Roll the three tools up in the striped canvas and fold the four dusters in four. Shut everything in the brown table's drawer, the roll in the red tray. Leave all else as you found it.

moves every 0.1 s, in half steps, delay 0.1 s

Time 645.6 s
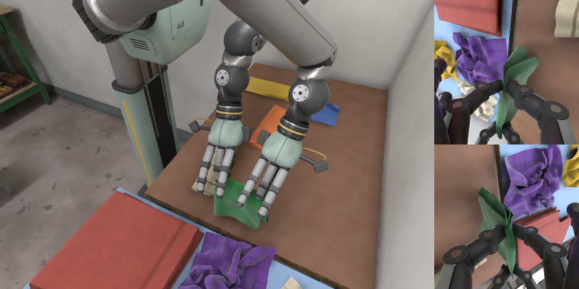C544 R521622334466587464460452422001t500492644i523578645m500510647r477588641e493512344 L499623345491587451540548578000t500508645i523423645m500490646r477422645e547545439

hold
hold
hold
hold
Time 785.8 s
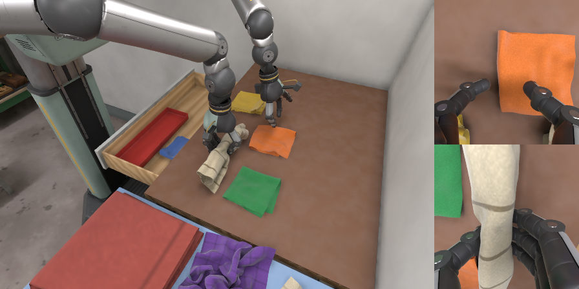C544 R498641389500600500406500535014t500469645i523503646m500501646r477501646e437533363 L546642424525596487454500411040t500530645i523398629m500472647r477399631e500537493

hold
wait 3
R496484501
R494470502
R491454506500502500500
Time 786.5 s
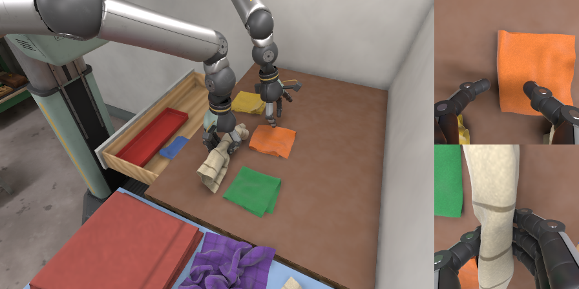C544 R498640389500600500406500535014t500469645i523503646m500501646r477501646e437532363 L546642424525596487454500411040t500530645i523398629m500472647r477399631e500537493

R485446514502504499500
R474456527502506501500
R461476541501506504500
R456488546502506506500
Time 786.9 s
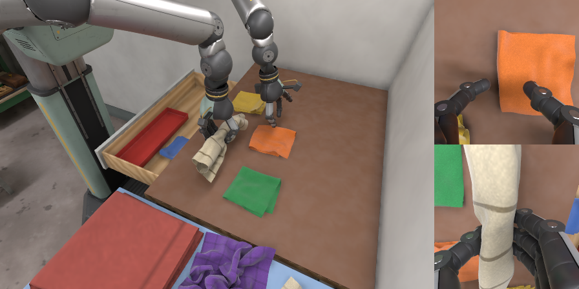C544 R495630392500600501407499537014t500469645i523503646m500501646r477501646e435526361 L546642424525596487454500411040t500530645i523398629m500472647r477399631e500537493

R454492547503504505500e499494504
R456496546503504503500
R454496547503504503500
R454496547501504504500
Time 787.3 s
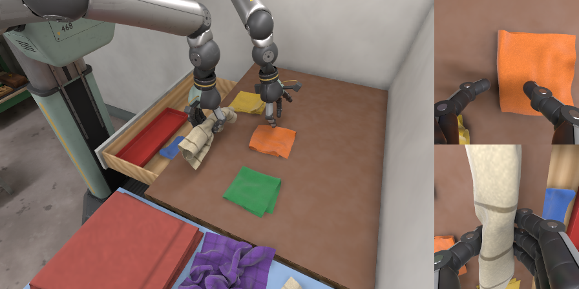C544 R486629402496600502409496541014t500470645i523503646m500501646r477501646e434525361 L546642424525596487454500411040t500530645i523398629m500472647r477399631e500537493

R454498547501504504500
R454500547503504503500
R454502545503504503500
R454506545503502505500
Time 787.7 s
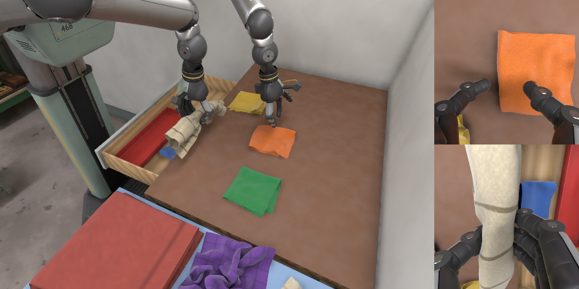C544 R476629413494600504410493543014t500470645i523503646m500501646r477501646e434525361 L546642424525596487454500411040t500530645i523398629m500472647r477399631e500537493

R456510546503502505500
R456514546501504504500
R456514545501504504500
R455516543503502503500e510516514
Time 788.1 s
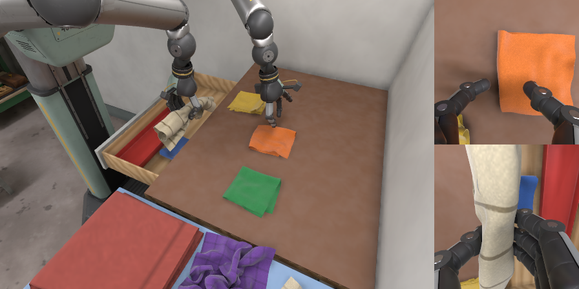C544 R466631423490599505412489546014t500470645i523503646m500501646r477501646e436529364 L546642424525596487454500411040t500530645i523398629m500472647r477399631e499537493

R452520539503502503500e510518514
R451524535501502504500e510524514
R453528533501502504500e509528512
R456534530502502501500e509530512
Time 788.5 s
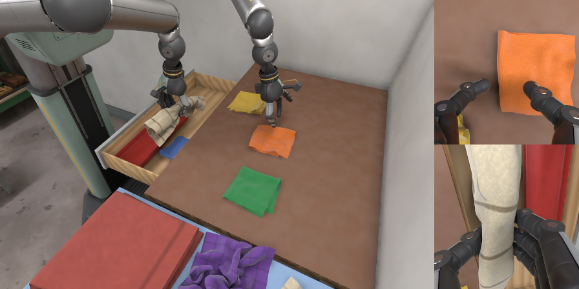C544 R456636432487599506413486547014t500470645i523503646m500501646r477501646e438533367 L546642424525596487454500411040t500530645i523398629m500472647r477399631e500537492

R456538528502502501500e507534513 Le498504494
R459542525
R460546523501500502500
R464544522501500502500
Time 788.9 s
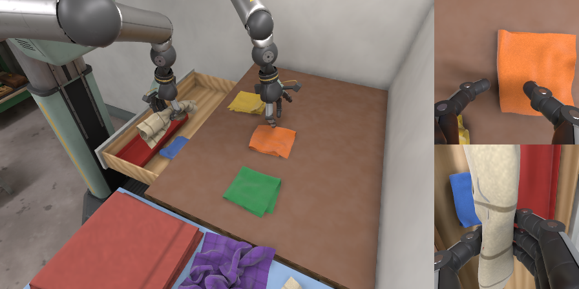C544 R447645438486599508414484548014t500470645i523503646m500501646r477501646e440540370 L546643424525596487454500411040t500530645i523398629m500472647r477399631e500537492

R464550520501502502500
R467552515
R472550513502500499500
R480544509
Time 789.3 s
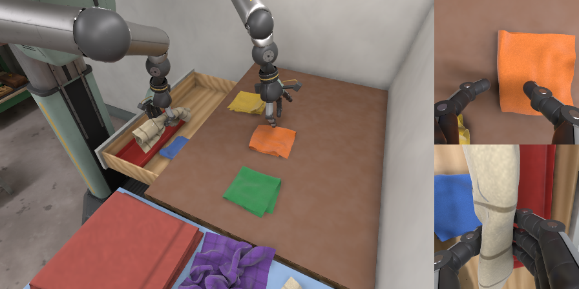C544 R440656442484598508414483549014t500470645i523503646m500501646r477501646e441549373 L546642424525596487454500411040t500530645i523398629m500472647r477399631e500537493

R485532506
R490514503
hold
R498498499
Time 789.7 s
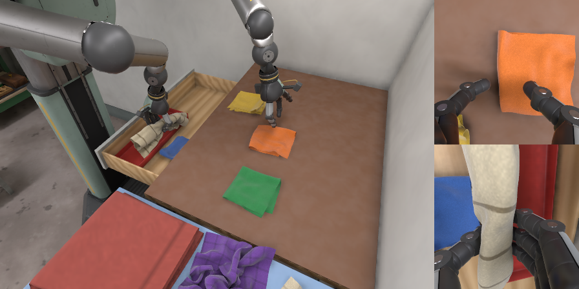C544 R437663444484598508414482548014t500470645i523503646m500501646r477501646e441555375 L546642424525596487454500411040t500530645i523398629m500472647r477399631e500537492

hold
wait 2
R494502502
R489506505500496500500
R482510509499494498500
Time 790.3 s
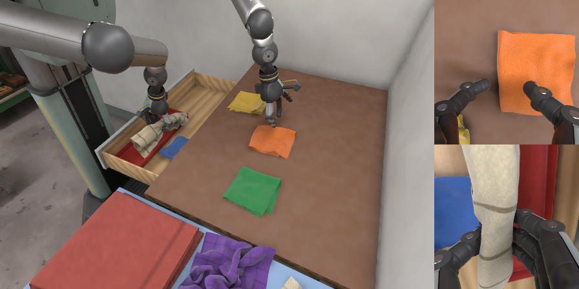C544 R437664444484598508414482548014t500470645i523503646m500501646r477501646e441556375 L546642424525596487454500411040t500530645i523398629m500472647r477399631e500537492

R480512509501494498500
R480514509502494499500
R479516507502492499500
R480518509
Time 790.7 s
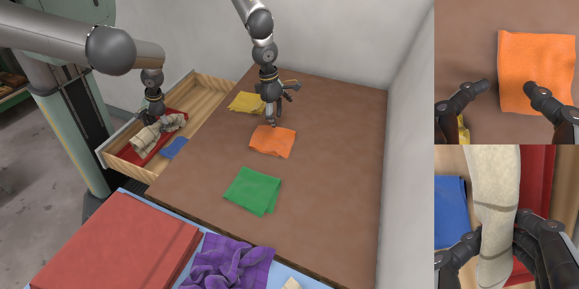C544 R433667446485598508412483544014t500470645i523503646m500501646r477501646e441558377 L546642424525596487454500411040t500530645i523398629m500472647r477399631e500537492

R482520509500496500500e498526507
R483522506499496498500e494532502
R485522506e492534500
R488522503500498500500e491532498
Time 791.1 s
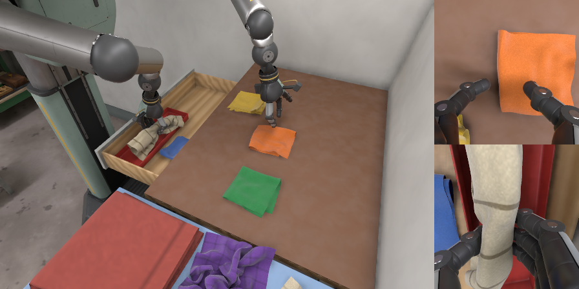C544 R429671448485598508410483541014t500470645i523503646m500501646r477501646e441564379 L546642424525596487454500411040t500530645i523398629m500472647r477399631e500537493

R490524503e489534497
R495520503e491530496
R496512501e493522496
R496506499e495512495
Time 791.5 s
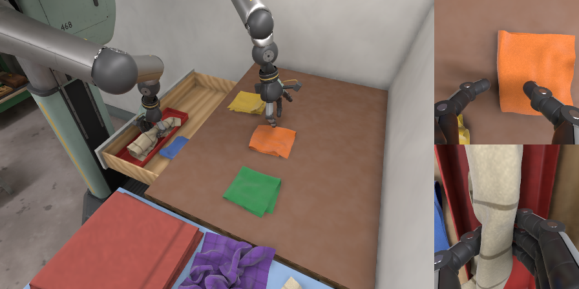C544 R428677449484598508410482540014t500470645i523503646m500501646r477501646e439571379 L546642424525596487454500411040t500530645i523398629m500472647r477399631e500537492

hold
hold
R498498501
hold
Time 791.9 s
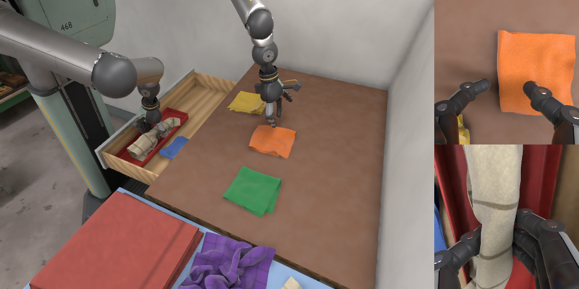C544 R428678449484598508410482540014t500470645i523503646m500501646r477501646e438573378 L546642424525596487454500411040t500530645i523398629m500472647r477399631e500537492

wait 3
R498502499
R498504499
R498504499
R500504500
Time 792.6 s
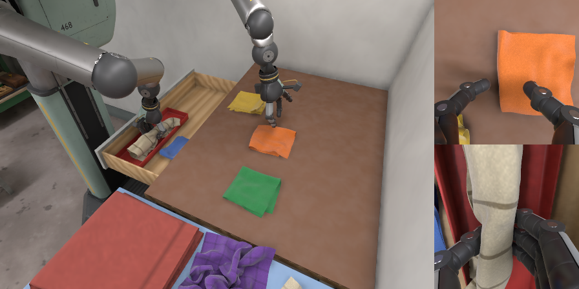C544 R428678449484598508410482540014t500470645i523503646m500501646r477501646e438573379 L546642424525596487454500411040t500530645i523398629m500472647r477399631e500537492

R498504501
R498504499
R498504499
R498504501
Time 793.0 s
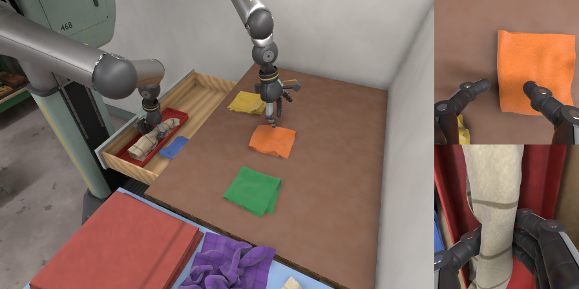C544 R428680449484598508410482540014t500470645i523503646m500501646r477501646e438574379 L546642424525596487454500411040t500530645i523398629m500472647r477399631e500537492

R498504501
R498506499
R498498501
hold
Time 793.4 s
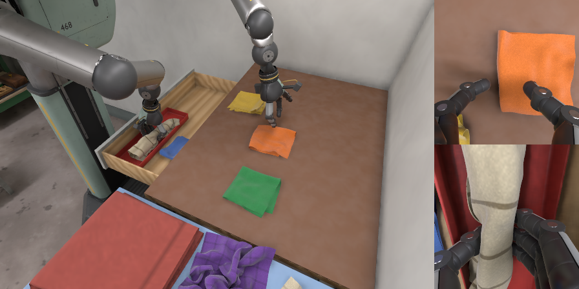C544 R428680449484598508410483540014t500470645i523503646m500501646r477501646e437574379 L546642424525596487454500411040t500530645i523398629m500472647r477399631e500537492

hold
hold
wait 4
R496498499
R496496499502498499500
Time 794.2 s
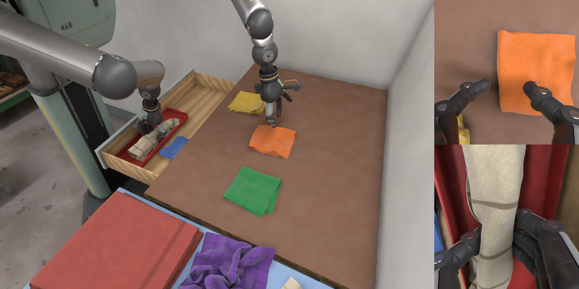C544 R428680449484598508410483540014t500470645i523503646m500501646r477501646e438574379 L546642424525596487454500411040t500530645i523398629m500472647r477399631e500537492

R494496502502496499500
R494494502
R492494502499496498500
R494496502499496498500
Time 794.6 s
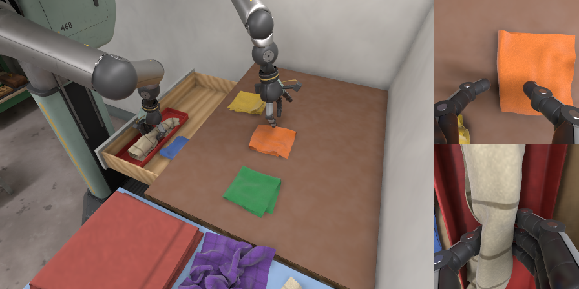C544 R427679449484598508409482538014t500470645i523503646m500501646r477501646e438574379 L546642424525596487454500411040t500530645i523398629m500472647r477399631e500537492

R494498502500496500500
R494498502502496499500
R494498502502496499500
R494500502502496501500
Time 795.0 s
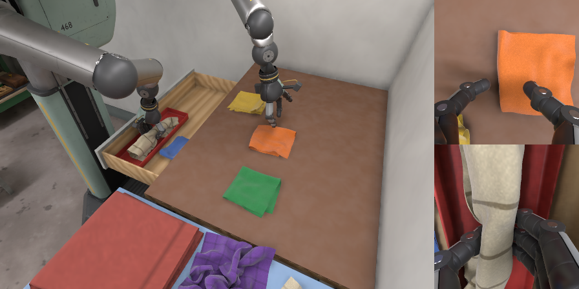C544 R426679449485598508408483535014t500470645i523503646m500501646r477501646e438574379 L546642424525596487454500411040t500530645i523398629m500472647r477399631e500537492

R495500503502496501500
R494500502
R494500502500498500500
R496500501500498500500
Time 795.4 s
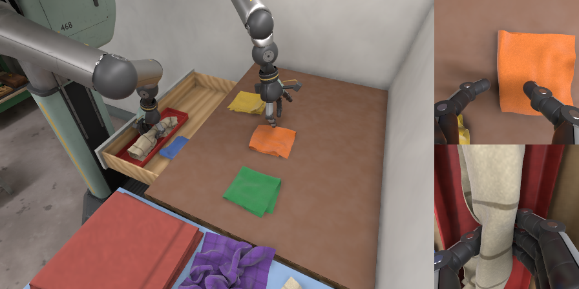C544 R425679450484598509407482533014t500470645i523503646m500501646r477501646e438574379 L546642424525596487454500411040t500530645i523398629m500472647r477399631e500537492

R496500501500498500500
hold
R498498499
hold
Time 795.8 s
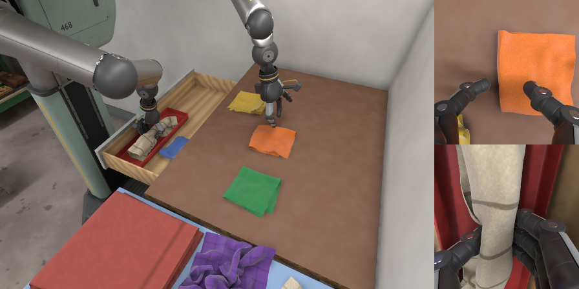C544 R425680450483598509407481532014t500470645i523503646m500501646r477501646e438574380 L546642424525596487454500411040t500530645i523398629m500472647r477399631e500537492

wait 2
R500500500t500513497i500497498m500497498r500498499
R501500498t500505499i500512501m500513501r500513501
R501498498t500497500i500521501m500523501r500523501
R503498497t500493500i500524500m500526500r500527500
